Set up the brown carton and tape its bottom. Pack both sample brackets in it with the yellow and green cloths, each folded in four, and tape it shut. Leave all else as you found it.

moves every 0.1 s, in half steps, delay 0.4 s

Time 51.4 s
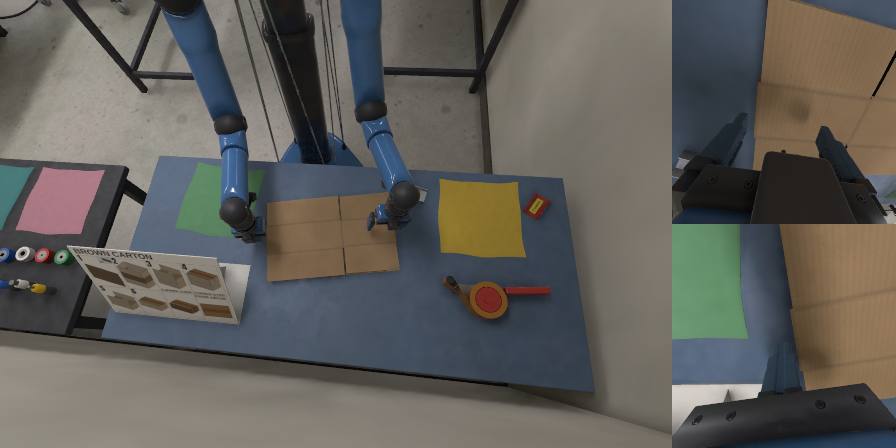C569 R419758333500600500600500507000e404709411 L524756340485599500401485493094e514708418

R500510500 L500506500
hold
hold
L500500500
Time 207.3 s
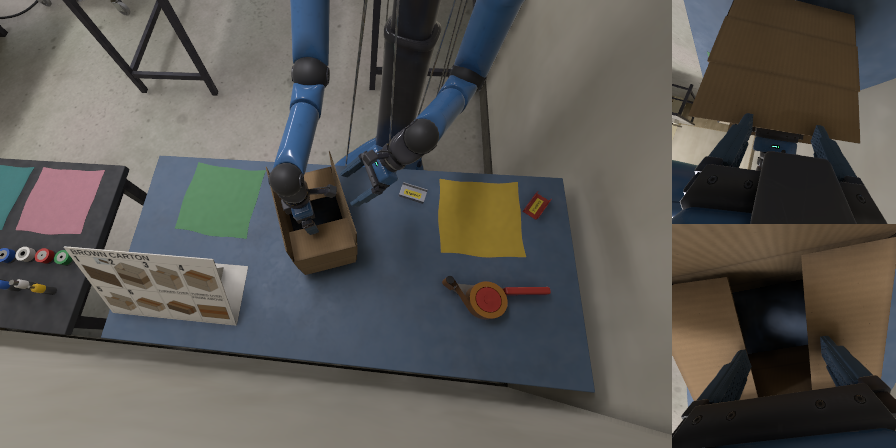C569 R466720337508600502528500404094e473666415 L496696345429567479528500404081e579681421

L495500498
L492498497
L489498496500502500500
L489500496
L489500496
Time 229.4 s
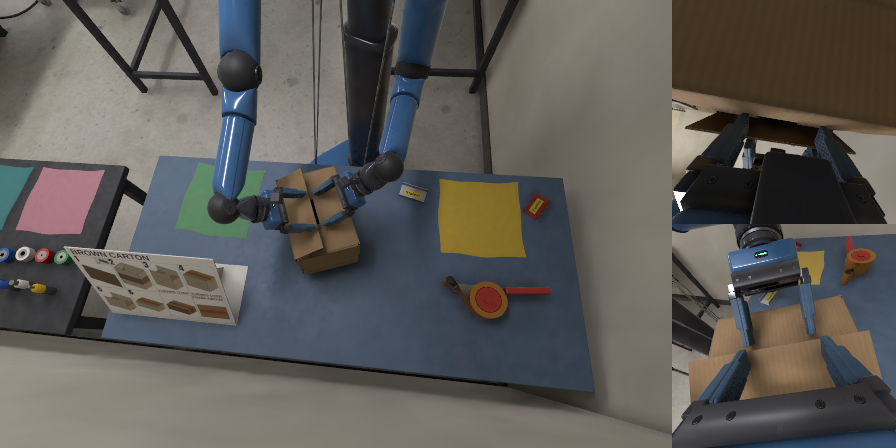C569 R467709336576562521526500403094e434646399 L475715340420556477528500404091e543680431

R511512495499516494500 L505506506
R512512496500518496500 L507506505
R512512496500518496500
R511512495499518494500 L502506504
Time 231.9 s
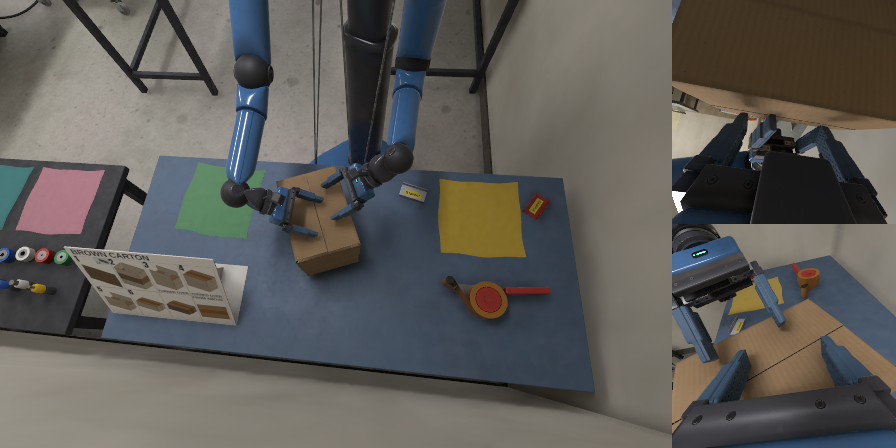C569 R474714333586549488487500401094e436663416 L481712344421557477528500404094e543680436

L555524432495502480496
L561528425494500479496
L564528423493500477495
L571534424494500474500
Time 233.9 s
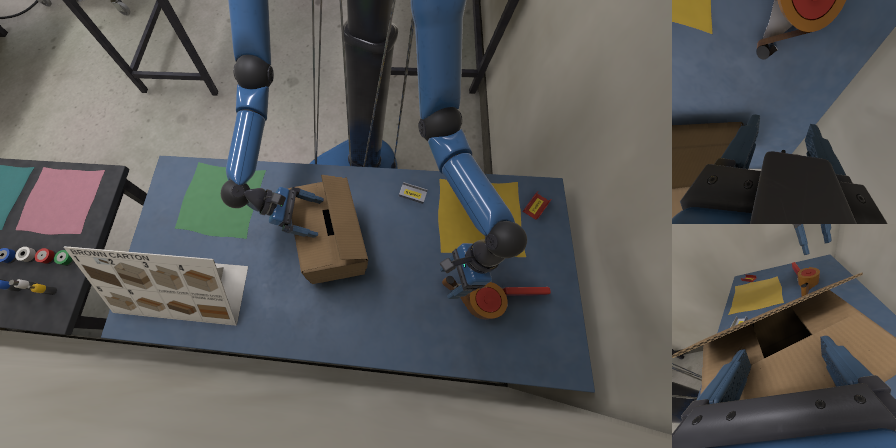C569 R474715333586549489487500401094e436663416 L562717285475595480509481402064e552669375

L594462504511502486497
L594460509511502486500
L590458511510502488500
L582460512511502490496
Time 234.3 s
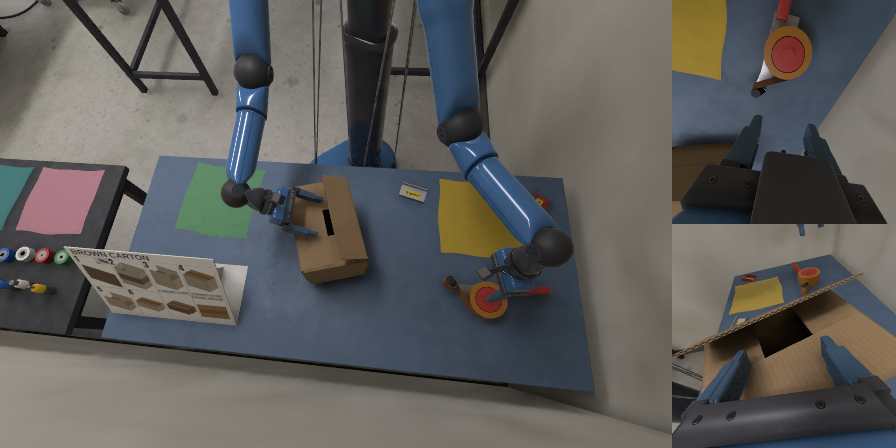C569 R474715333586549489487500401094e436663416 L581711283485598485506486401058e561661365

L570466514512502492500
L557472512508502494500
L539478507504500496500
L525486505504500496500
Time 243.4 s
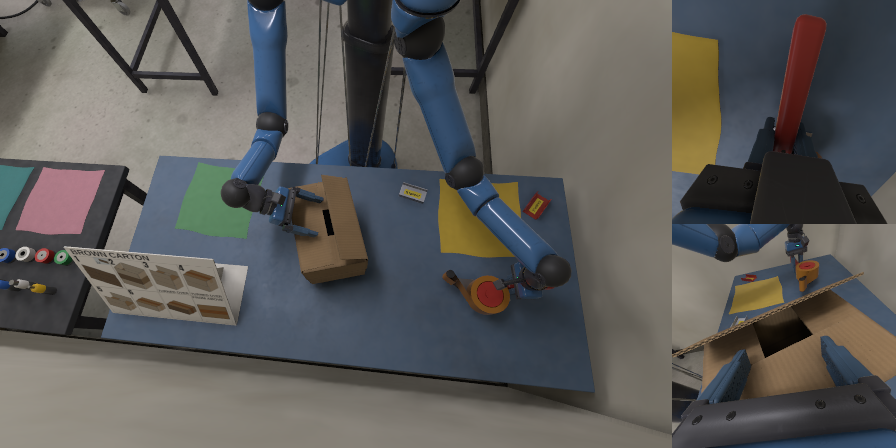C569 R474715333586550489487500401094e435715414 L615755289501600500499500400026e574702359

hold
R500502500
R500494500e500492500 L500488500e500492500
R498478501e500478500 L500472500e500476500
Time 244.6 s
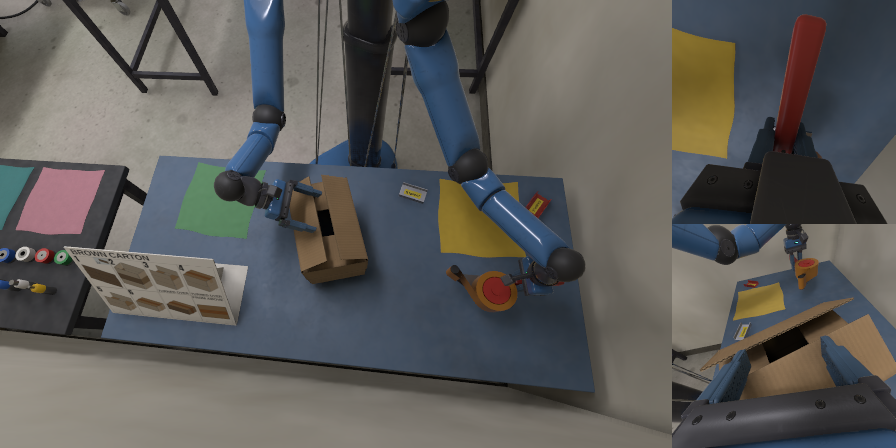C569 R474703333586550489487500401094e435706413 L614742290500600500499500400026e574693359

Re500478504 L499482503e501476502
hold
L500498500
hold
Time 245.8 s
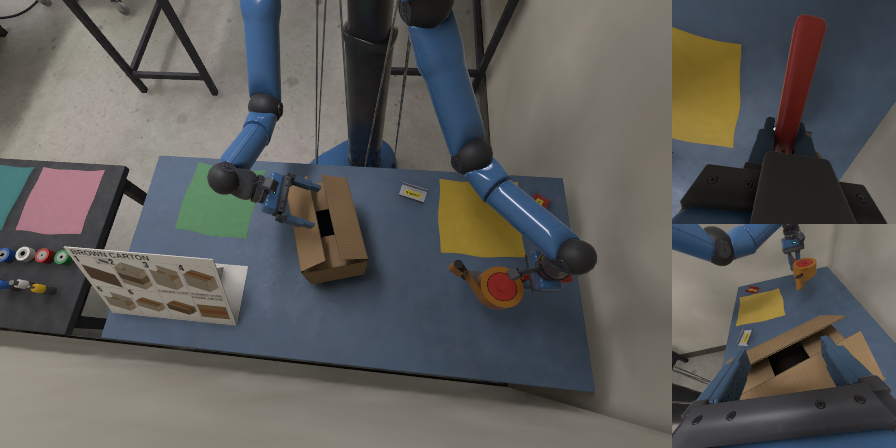C569 R475695333586550488486500401094e435694414 L614733290500600497498497400026e574683360

R508500489499508503500 L479478520478520500500
R508500489500510500500 L480478519476520501500
R508502489501510502500 L480478519476518501500
R508502489499510503500 L480476519478518500500
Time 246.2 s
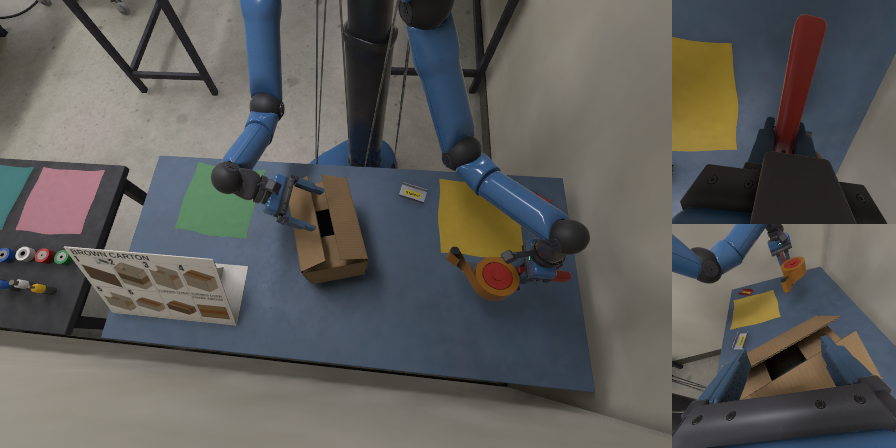C569 R476695331585550483480501402094e436695415 L611729293499598482485482403026e571692368

R508502489498510501500 L479478517477520498500
R508502489500508500500 L478478518475520499500
R508502489501508502500 L477476521476520501500
R507502492501508502500 L475476521476518501500
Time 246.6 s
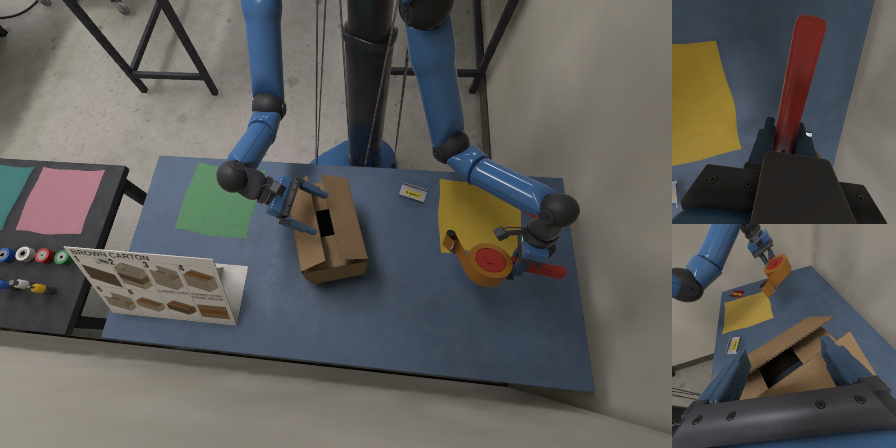C569 R478696328582552477473500404094e438695415 L606725298496594465470465411026e567699378

R506504495500506500500 L473478522478518500500
R503504496500504500500 L470478524477520498500
R501504497 L465478524476520496500
R502504499498502501500 L462478526476518496500
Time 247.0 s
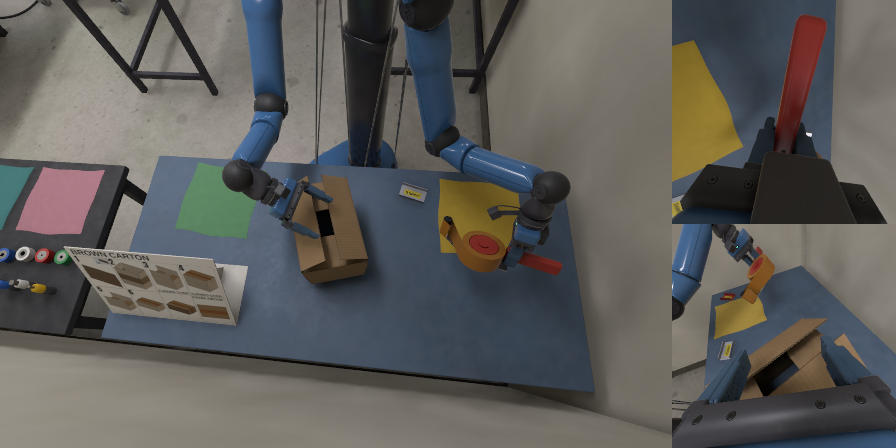C569 R480697325580553472467500406094e439696415 L602720302490586449457450425026e564705387

R500504500 L459478530477518498500
R498506501 L459478530477518498500
R498504501 L459480530476518496500
R499504503 L459480530474518497500
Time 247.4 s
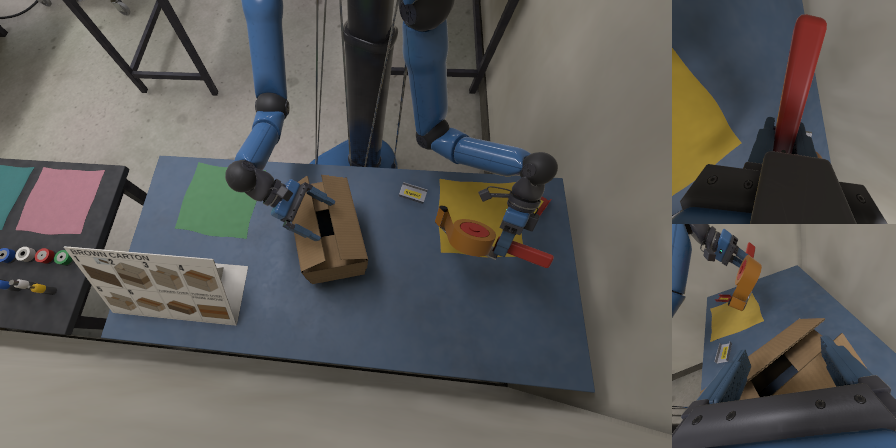C569 R481697324580553470464501407094e440696416 L596716306484577438447440440026e559709397

R499506503 L459478530474518497500
R500506500 L459478530476518496500
R500504500 L459478530477518498500
R501504502 L457478530477518498500
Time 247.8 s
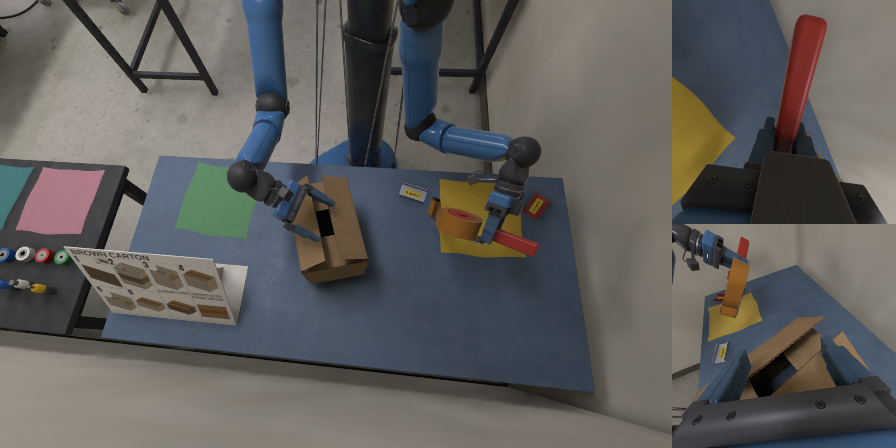C569 R481699324579553469464500407094e440697417 L586712314476563426436432463026e551712407

R499506503 L457480530476518496500
R498506501 L455480531478518496500
R498504501 L456480533478518496500
R500504500 L453480535479520497500
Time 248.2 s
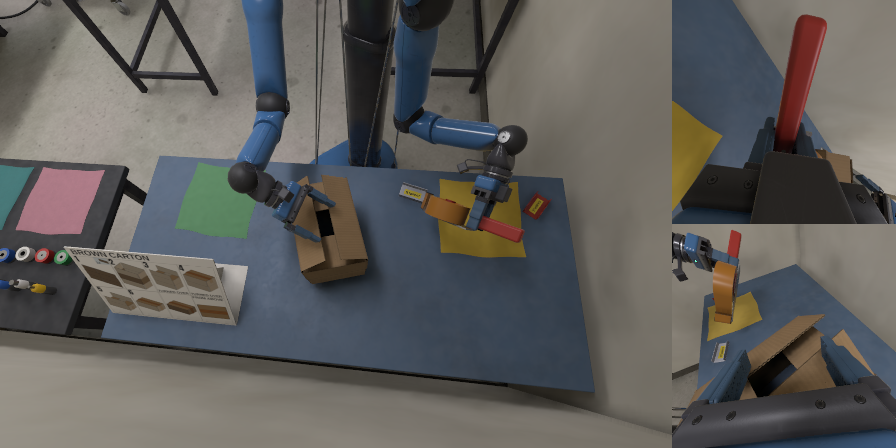C569 R481700324579553469464500407094e440697417 L577707321467548419431429486026e544714415

R500506500 L449482537479522497500
R501506502 L449484537480522496500
R501508502 L463488525486514498500
L485494510
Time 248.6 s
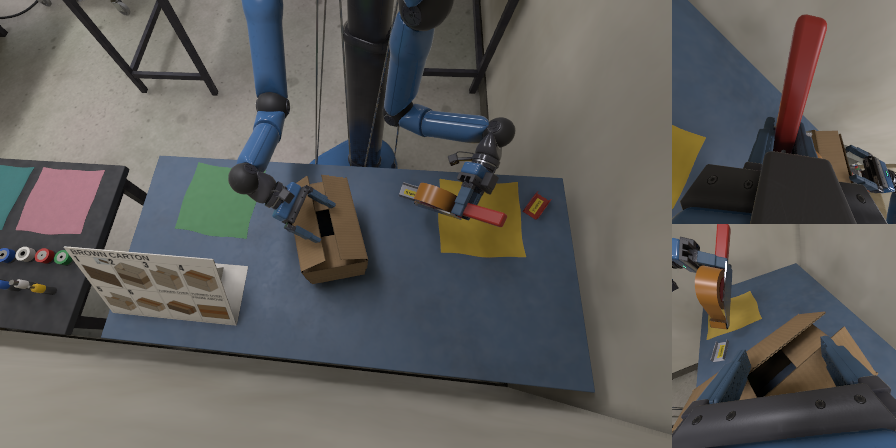C569 R481702324579553469464500407094e440697417 L567703328457534417428431509026e536714422

hold
hold
R498502501 L501496502501502502500
R498502501500498500500 L497492504499502503500
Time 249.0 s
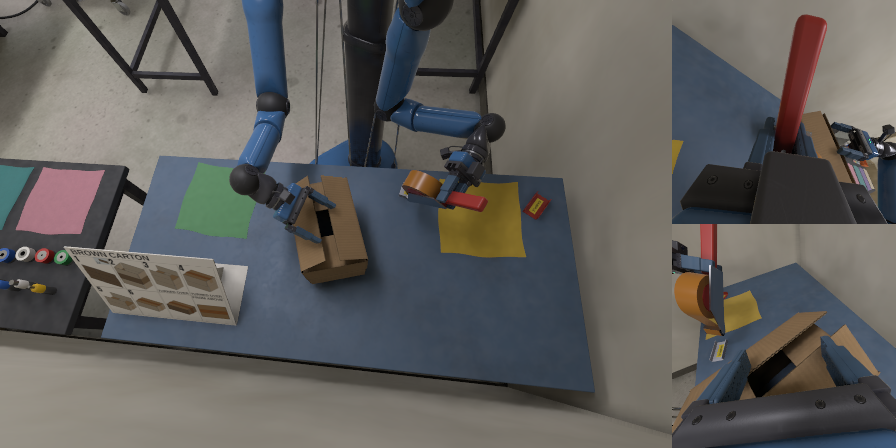C569 R481703324579553469464500407094e440698418 L558700335447525419428436527026e529713427

R500506500 L494488505496504504500
R500508500 L493484508494506505500
R500510500501498502500 L494480510493506508500
R501512502 L492478511491508509500
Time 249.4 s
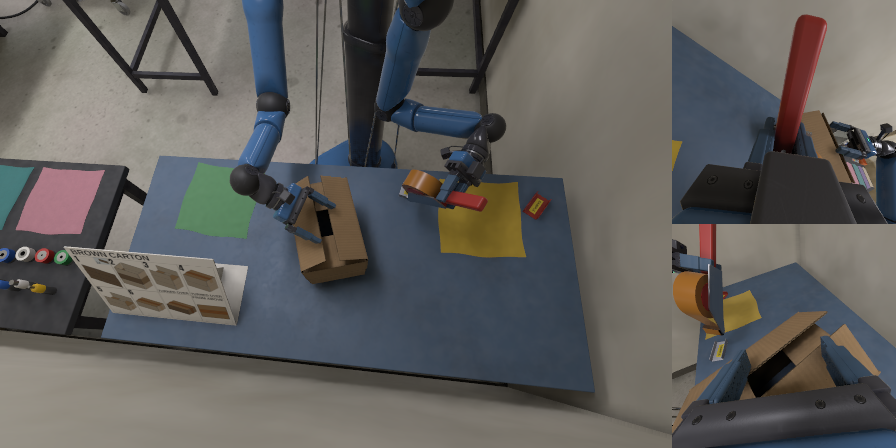C569 R481703324579553469464500407094e440698418 L558700335446524419429436528026e529713427

R501512502502498499500 L492478511489508510500
R500512500502498499500 L492478511489508510500
R498512501 L490478512491508509500
R500512500501498502500 L490478512491508509500
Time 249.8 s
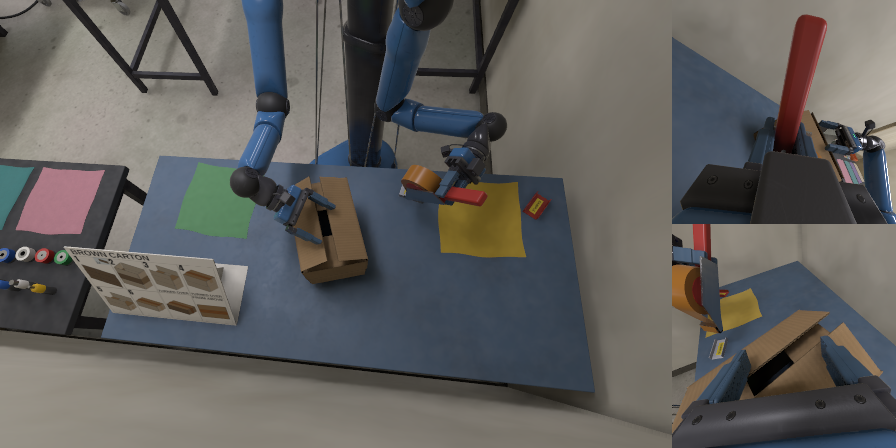C569 R481705324579553470465500406094e440697418 L557697336442519420432434533026e529713426

R500514500 L489478510491508509500
R500512500500498500500 L487480506494508505500
R500510500500498500500 L483482502496508504500
R498510501 L481484498497508504500
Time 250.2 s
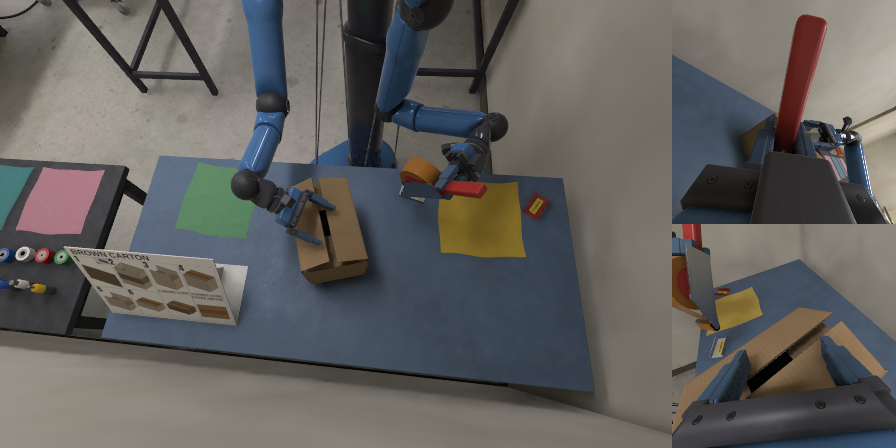C569 R481707324580553472466501406094e440697418 L555692339436507424440433544026e529713426

R498510501501498502500 L480486496501508502500
R500510500 L478486496501508502500
R500508500500498500500 L478486496501506502500
R500508500500498500500 L479486497500506500500
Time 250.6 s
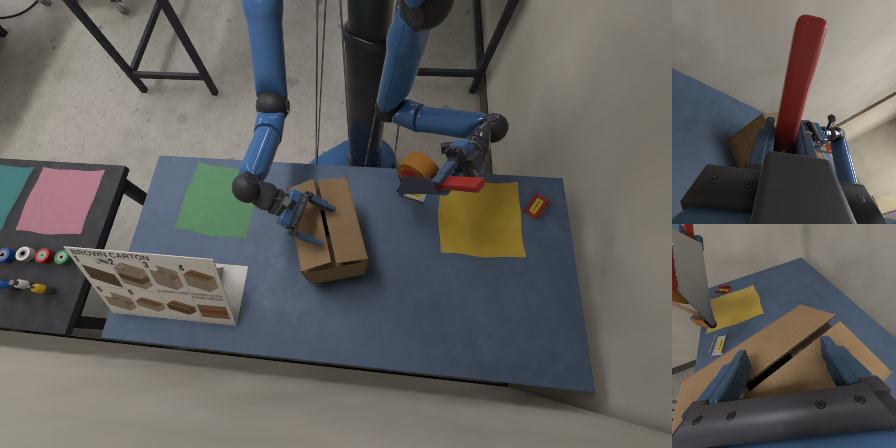C569 R481709324581553473468500405093e440697417 L552688340431501427446433551026e530713426

R500510500501496502500 L480488496500506500500
R500510500 L479488495501508502500
R500508500500498500500 L479486495501508502500
R500510500500498500500 L480486496501506502500
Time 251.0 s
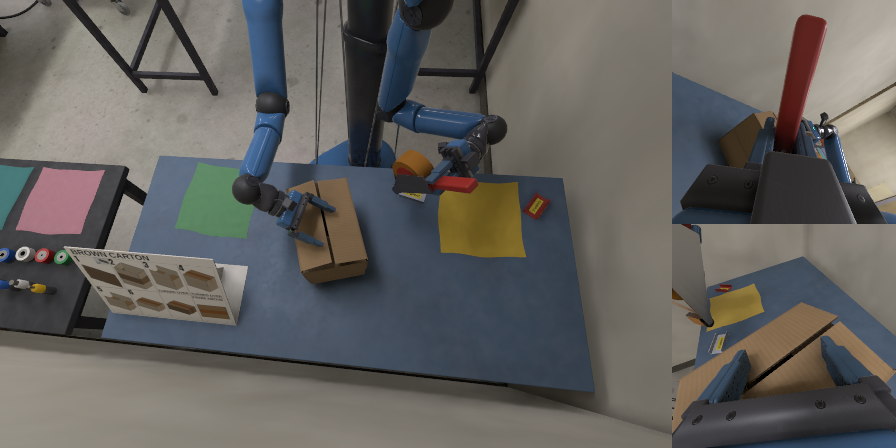C569 R481711324581553474469500405094e440697417 L547685339427501431449433554026e531713426

R501510502 L479486497501506502500
R501508502501498502500 L479486497501508502500
R500508500 L479488497501508502500
R500508500 L478488496503508501500
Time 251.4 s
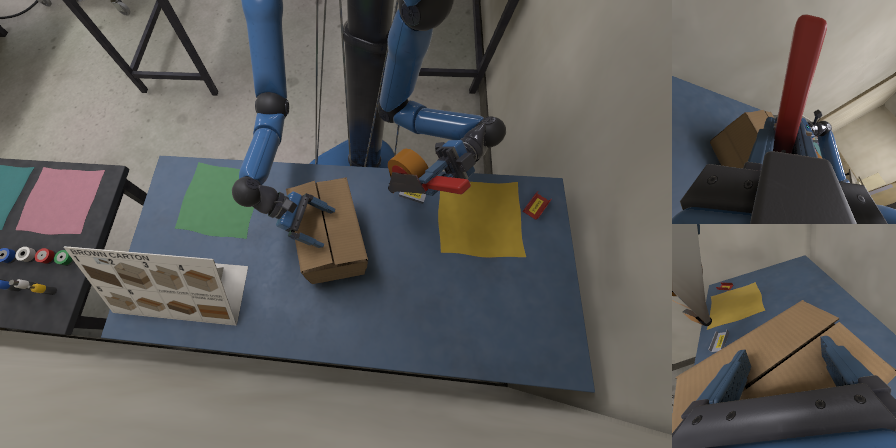C569 R481712324581553476471500404094e440697417 L542682339424501435452434557026e532713426

R500508500500498500500 L478488496502508499500
L476488496500508500500
R498506501 L476488496501508502500
L476488496501508502500
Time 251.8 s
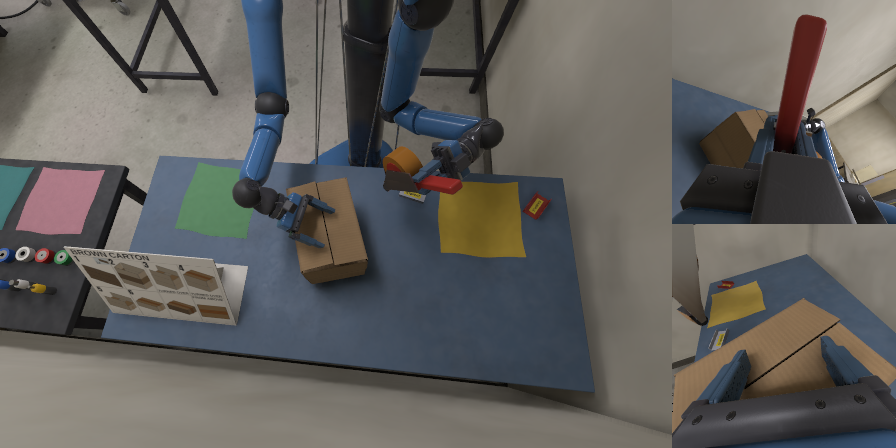C569 R481713324581553476472500404094e440696416 L537680338420500440455433559026e533713425

R501508502501498502500 L476488496501508502500
L478488496501506502500
L478488496501506502500
R500508500 L478488496503508501500
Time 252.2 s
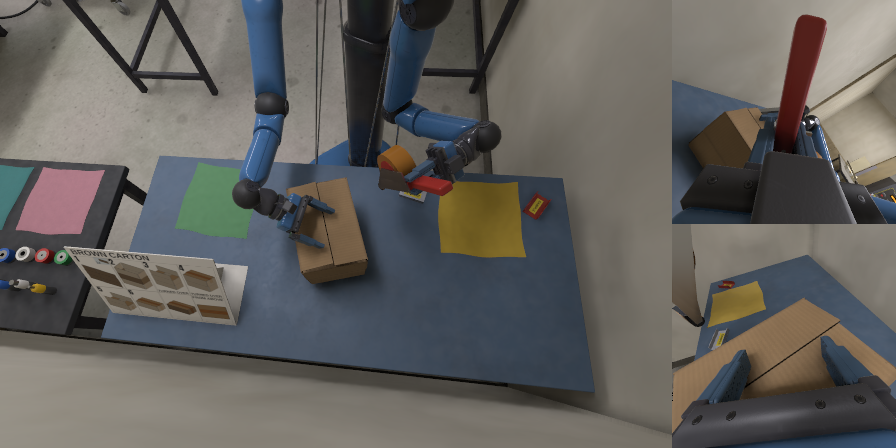C569 R481713324582552477473500404094e439696416 L532677337416501445459433562026e535714424

L480490496502508499500
L483492497500506500500
L487494497501504502500
L490494498
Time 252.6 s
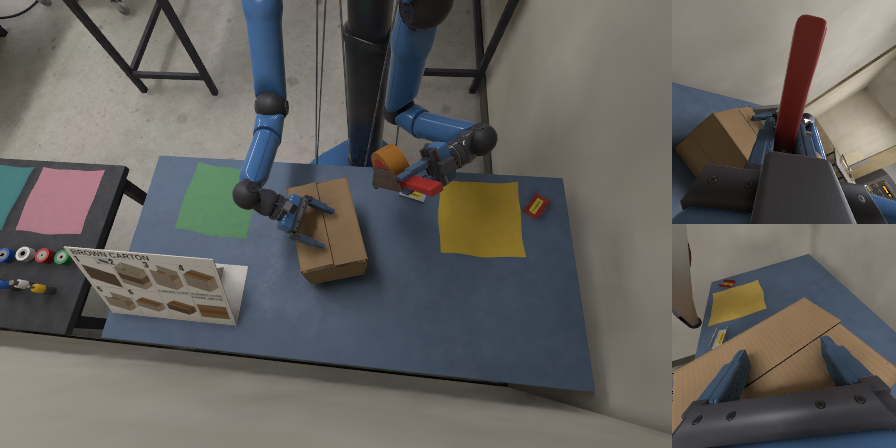C569 R481714324582553478474500404094e439696416 L527675337414500450462433564026e536714423

hold
hold
hold
R500508500
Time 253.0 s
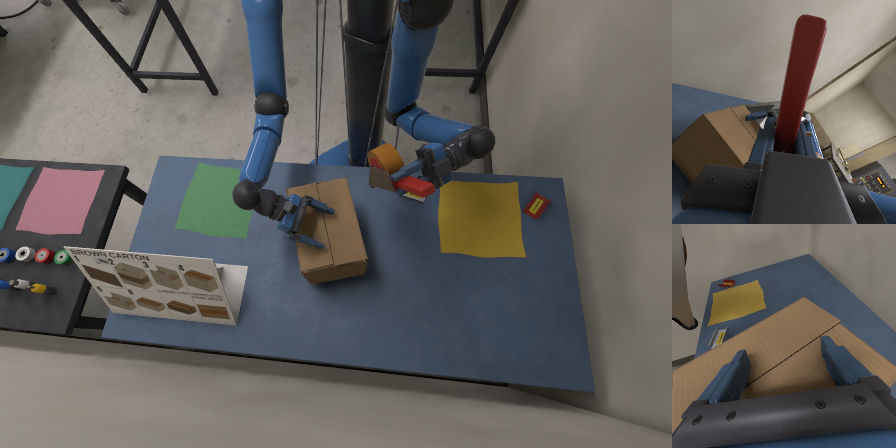C569 R481714324582553478474500404094e439696416 L523674336412500453465433566026e538714422

R500510500
R501510502
R499510503
R501510502
R500510500503498501500
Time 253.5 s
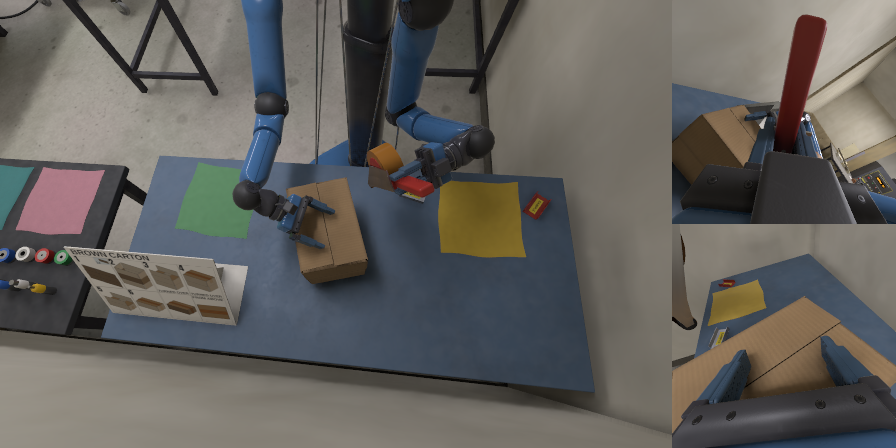C569 R481714324582553477474500404094e439696416 L523673336412500453465433566026e538714422

R500510500
R500510500501500502500
hold
hold
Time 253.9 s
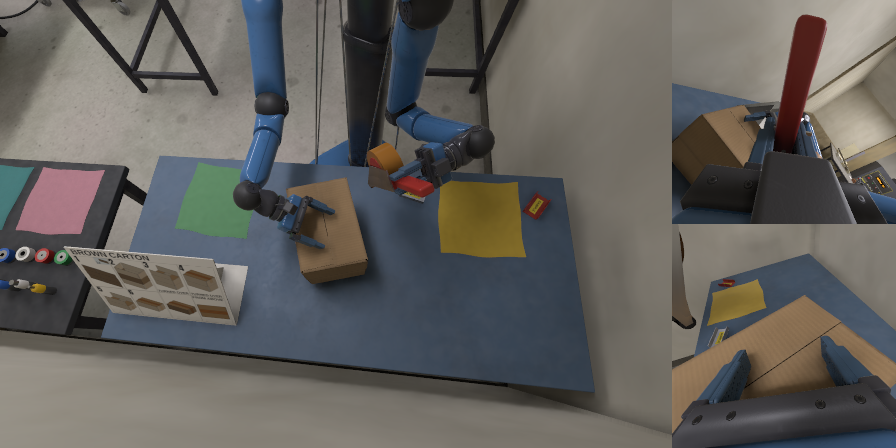C569 R481715324582552478474500403094e439696416 L523673336412500453465433566026e538714422

L496498500503502501500
R499512503 L489498501503504501500
R501514502 L480496501500506500500
L470494504500506500500
L462492504503508501500
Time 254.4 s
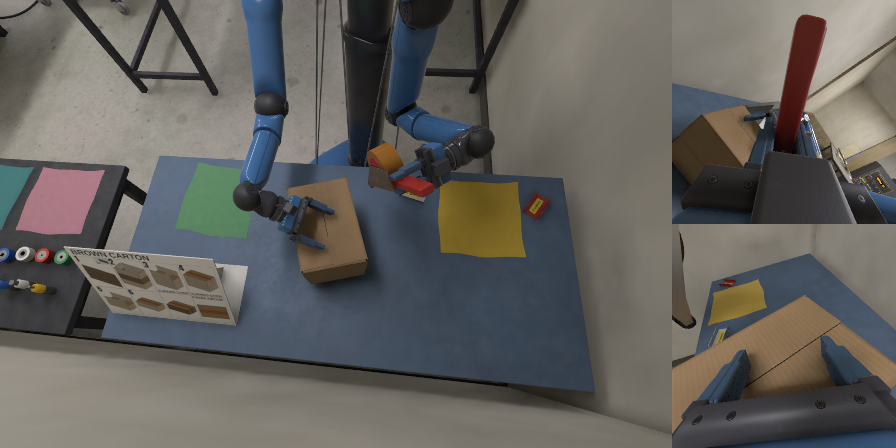C569 R481715324582552478474500403094e439696416 L523673336412500453465433566026e538714422

L455492505503512501500
L453492505501512502500
L453492505501512502500
L452494506501512502500
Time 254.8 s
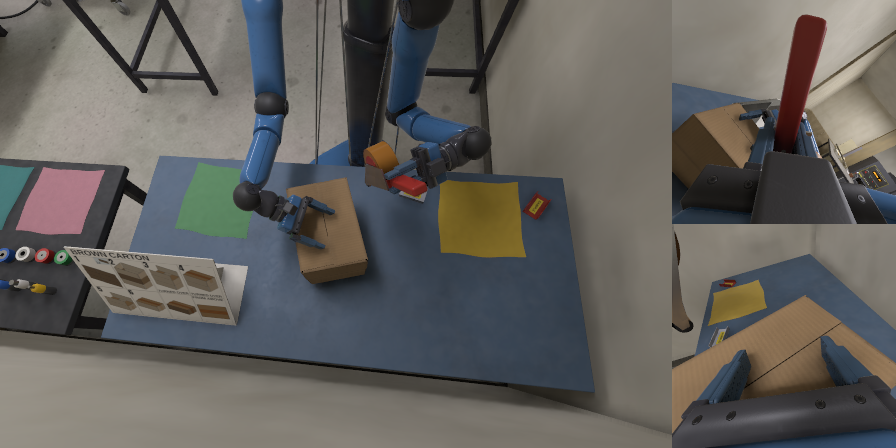C569 R481715324582552478474500403094e439696416 L520673337410501456467434567026e538714422

L452494506500512500500
L453494508500512500500
L453496513500510500500
L454498514500508500500
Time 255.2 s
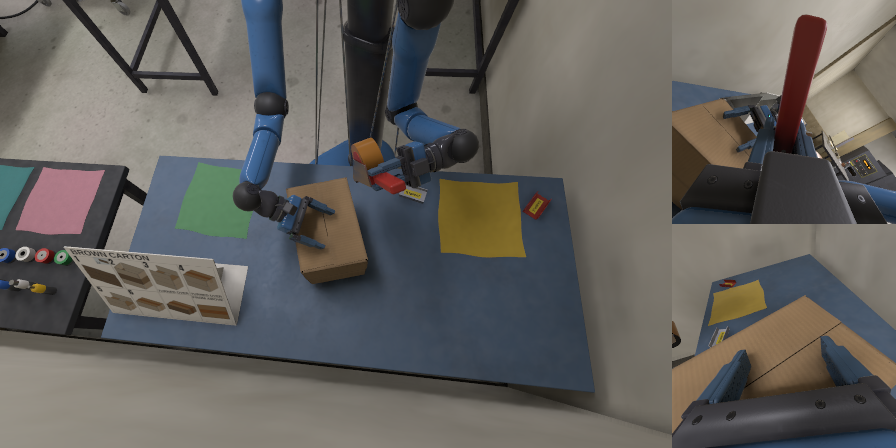C569 R481715324583552478474500403094e439696416 L508671339406500465474433570026e538714422

L454498516500506500500
L455500518500506500500
L456502520
L457502517500504500500
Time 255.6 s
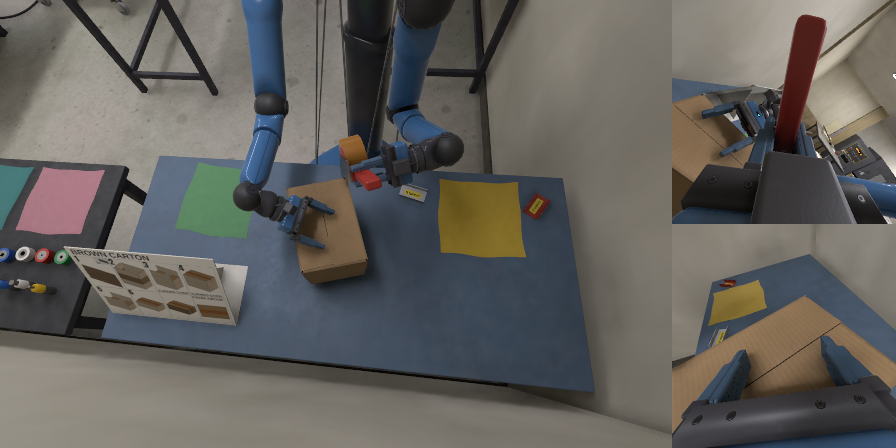C569 R481715324583552478474500403094e439696416 L497670342404500473479434572026e539714423

L458504519500504500500
L461506520497504499500
L463506521495504498500
L465508520493502499500
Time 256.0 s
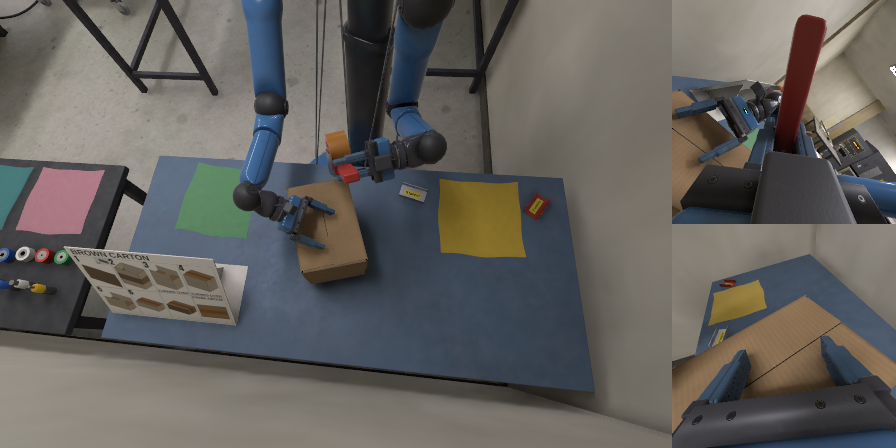C569 R481715324583552478474500403094e439696416 L487670346403500476482435574026e539714427

L468512521492502497500
L471514523492502497500
L473514522489500496500
L475516521487500497500
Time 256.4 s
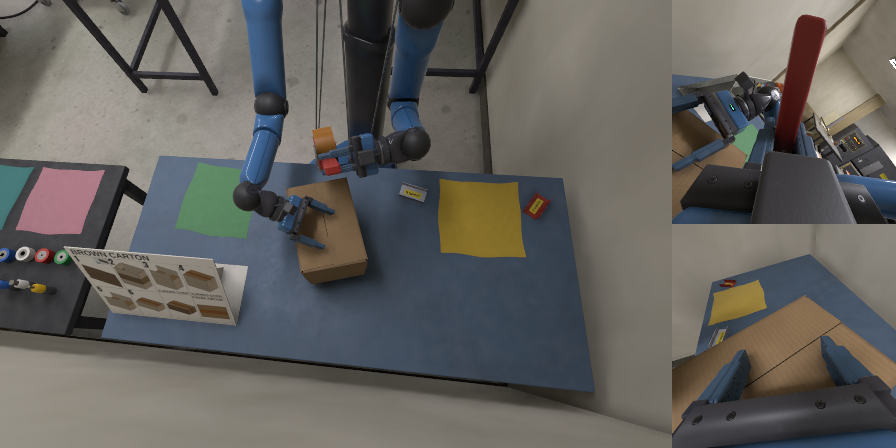C569 R481715324583552478474500403094e439696416 L479671350402500479484437576026e540713431

L477516521486500498500
L479518521485500496500
L484520521484502495500
L487520522482502496500
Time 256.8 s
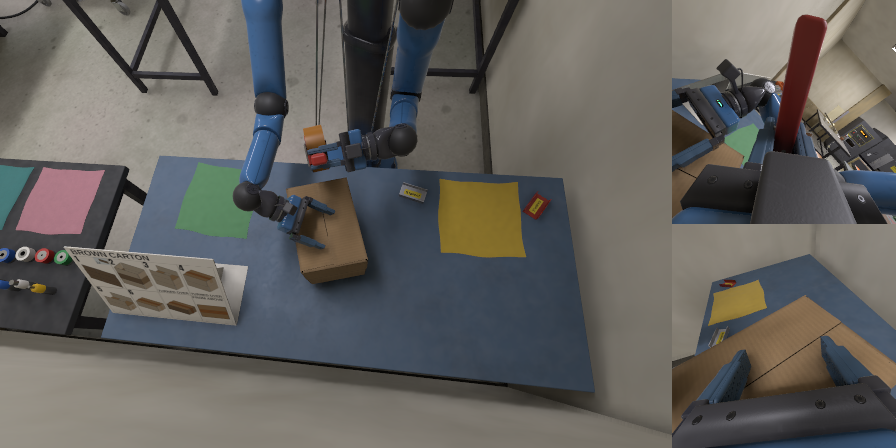C569 R481715324583552478474500403094e439696416 L471675357402500480483445582026e543712437

L490522521482500496500
L492522515482500496500
L494520510485500496500
L496516506487500497500
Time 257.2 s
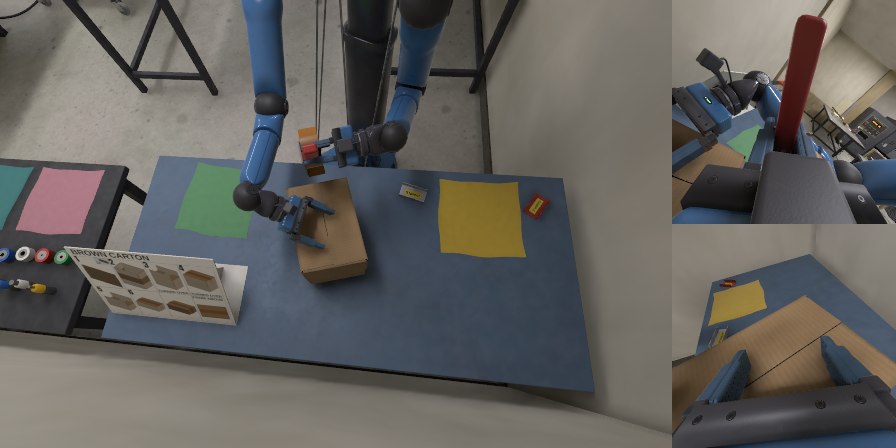C569 R481715324583552478474500403094e439696416 L467679362402500480482457589026e547710443

L497512504490500498500
L499508498495500498500
L500504496497502499500
hold
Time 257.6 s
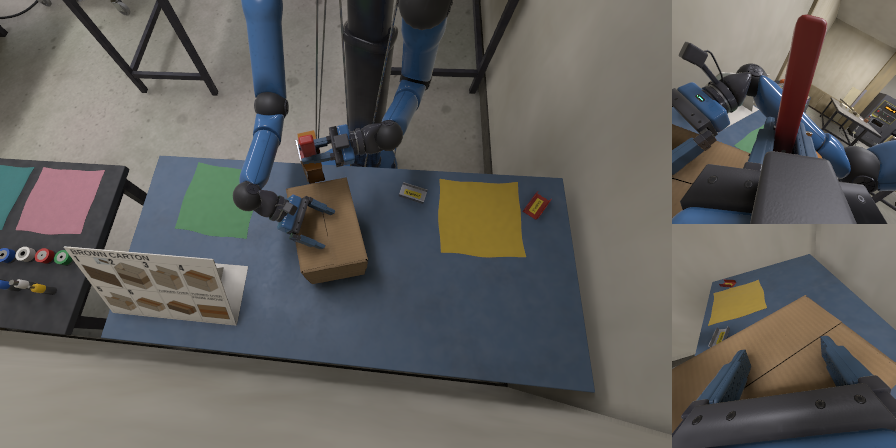C569 R481715324583552478474500403094e439696416 L465683366402500480481470593026e551708448

hold
hold
hold
L501498493500498500500
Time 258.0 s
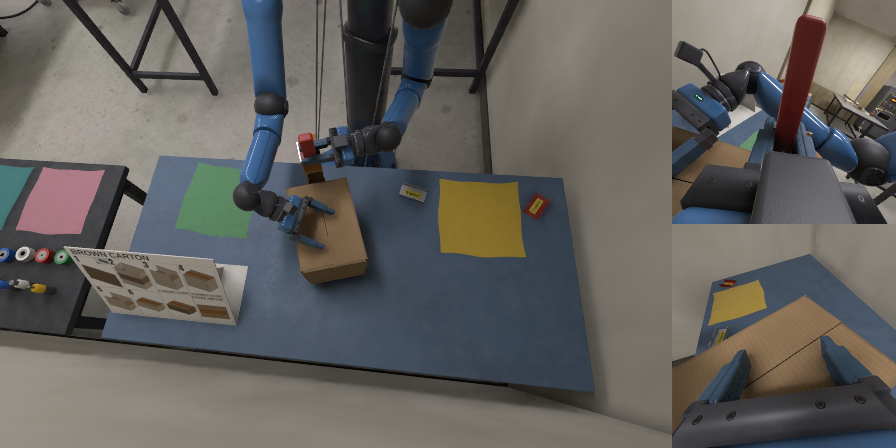C569 R481715324583552478474500403094e439696416 L465686366402500480481478596026e552708449

L502500490
L501500488500498500500
L501498488
L501498488
L504500489
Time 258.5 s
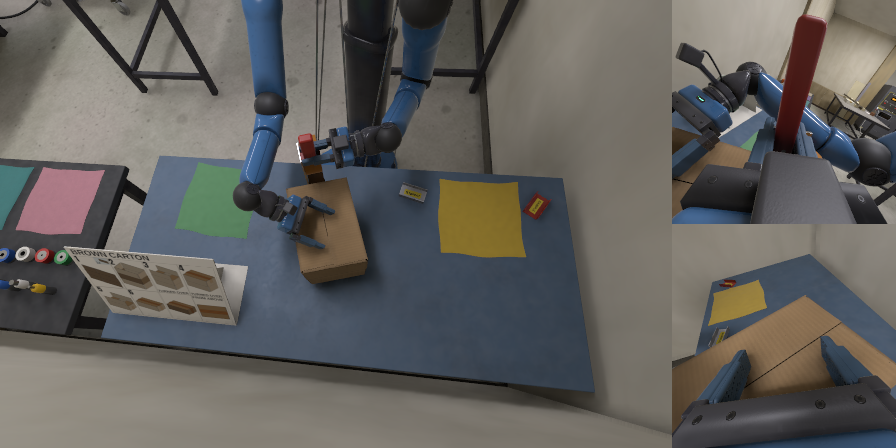C569 R481715324583552478474500403094e439696416 L465686366402500480480478596026e551708448

L502500490
L502500490
R500514500
R500514500 L502500490
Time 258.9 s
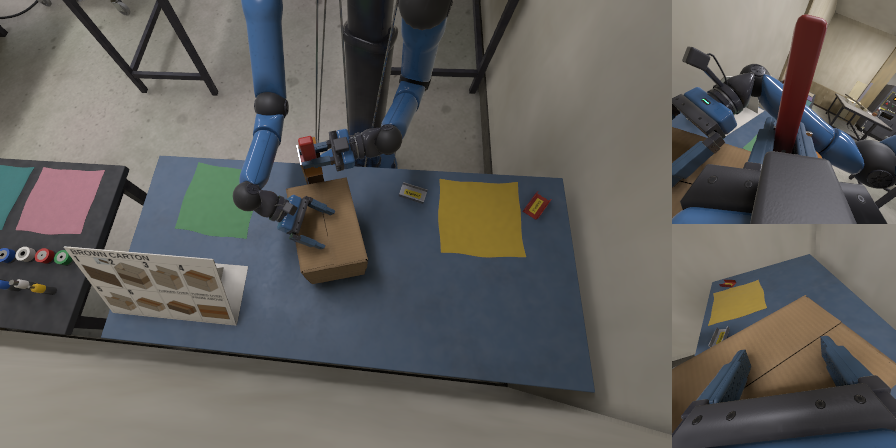C569 R481715324583552478474500403094e439696416 L465686364402500479480478595026e550709447

hold
hold
hold
hold
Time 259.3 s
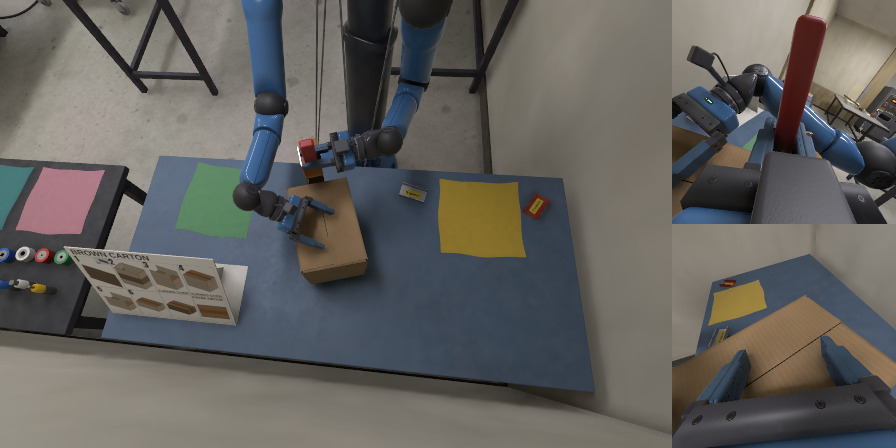C569 R481715324583552478474500403094e439696416 L466686363402500479480477595026e549709446

R500516500
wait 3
L502498490
L502496490
L500492491
R502516499 L501488493496498500500
L503488492
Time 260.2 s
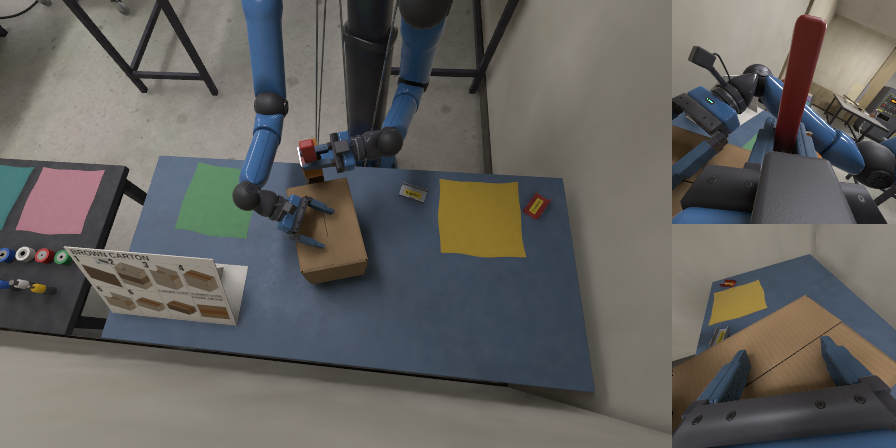C569 R480715324583552478474500403094e439696416 L466686362402500480480476595026e549709446

L503488492
L500488491
L500488491496498500500
L501488493
